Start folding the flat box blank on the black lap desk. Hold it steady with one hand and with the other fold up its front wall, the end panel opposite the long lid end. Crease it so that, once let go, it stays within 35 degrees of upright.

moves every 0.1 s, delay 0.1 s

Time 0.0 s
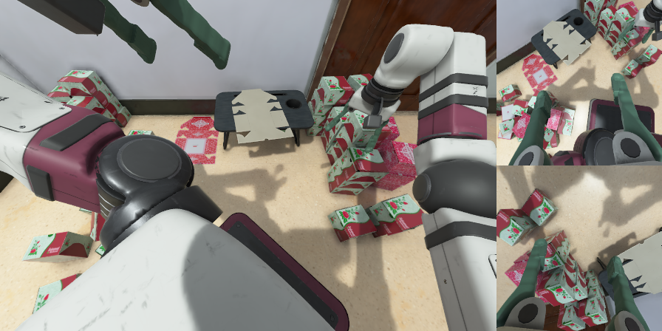C557 R569589330500600500427500568100e569551272 L479527310532579552591488461100e408509292

hold
R500498500 L500498500
R500493500e500493500 L500493500e500493500
R500485500e500486500 L500486500e500485501
R500479500e500480500 L500479500e500480500
R500475500e500476500 L500475499e500477495
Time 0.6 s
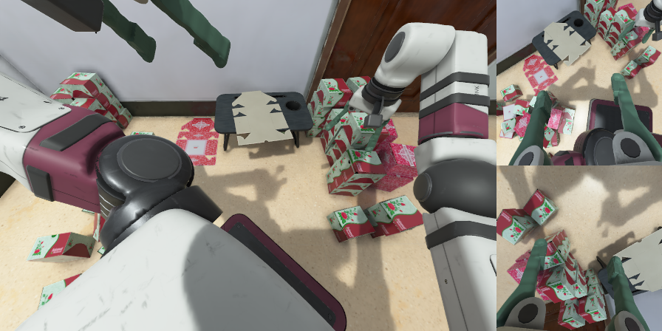C557 R570588330500600500427500569100e569552272 L479526310532579552591488461100e409510291

R500475500e500476500 L500475499e500477495
R500477500e500477500 L500477500e500478498
R500480500e500479500 L500479501e500479500
R500481500e500480500 L500480500e500480501
R500481500e500481500 L500481500e500480501
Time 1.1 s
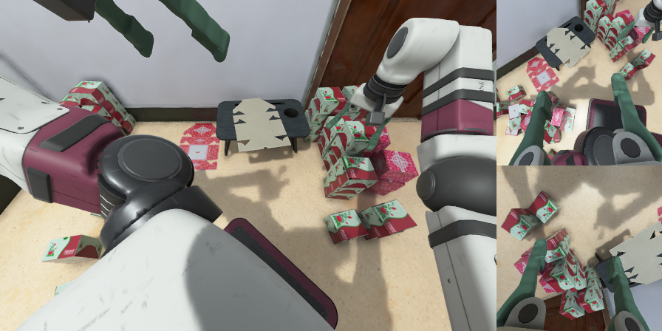C557 R569587330500600500427500569100e569550272 L479525310532579552591488461100e409508290

R500480500e500480500 L500480500e500480500
R500480500e500480500 L500480500e500480500
R500481500e500481500 L500481499e500480501
R500481500e500481500 L500481500e500480501
R500483500e500483500 L500483500e500481503
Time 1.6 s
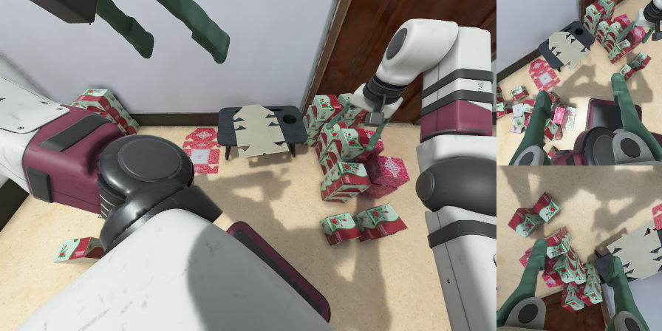C557 R569587330500600500427500569100e569551272 L479525310532579552591488461100e409509290

R500488500e500487500 L500488500e499485506
R500495500 Le500493505
hold
hold
hold
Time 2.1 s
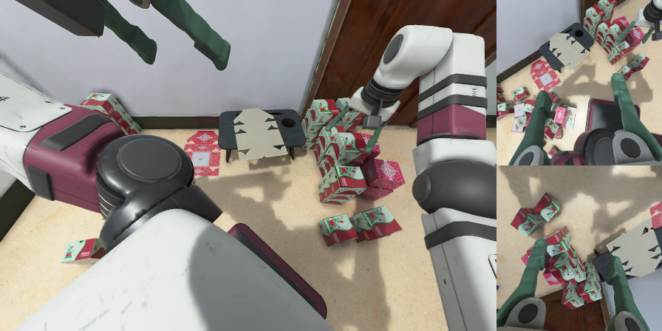C557 R569589330500600500427500569100e569551272 L479527310532579552591488461100e408509292

hold
R500499500501505502460 L508507507496502501460
R499499500501511504460 L516517515492504502460
R500500501501517505460 L523528522488505502460
R500499501502521507500 L527536526485506501500
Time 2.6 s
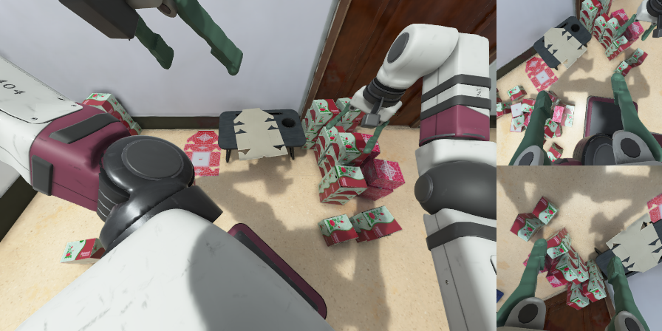C557 R569588330496600501435497576100e569552272 L484532315532584544590487459100e411508297

R500498501502522508500 L528540527484506499500
R499498502501522508460 L527542526485506496460
R499498502500522508460 L525543526486505494460
R499498502500522508460 L523543526486504492462
R500498502500521508460 L522543525488503490500e503539525
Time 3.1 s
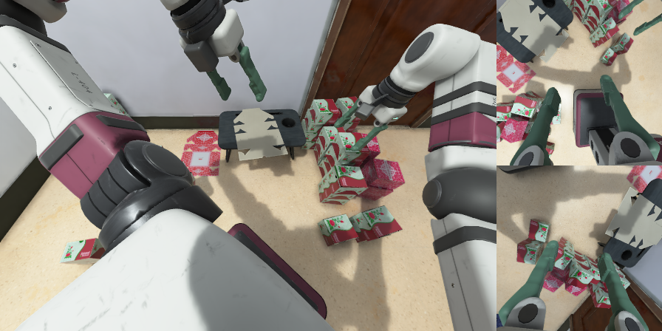C557 R569588331484598508474488596063e573553270 L498555329540591513585470456064e419519320

R500498502500521508460 L520544524489502488500e498529511
R500497502500521508464 L517545524490501486500e495534507
R500497503500522509500 L515547524491499483500
R500498504499522509500 L513549524492496481500
R500498503499521509500 L512550523493494480500
